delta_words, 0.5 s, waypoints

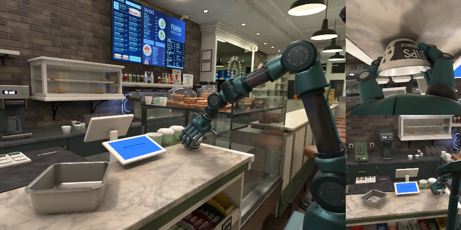R 101 259 1043, -43 86 28, -63 -6 -77, 86, tips 0 -54 144, 35 39 147, 12 49 147, -12 53 146, -35 50 146. Camera 301, 0 12 99, 100 -3 0

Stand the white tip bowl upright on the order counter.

R right 0 open 4t500498501i500502500m500503500r500501500l500503500
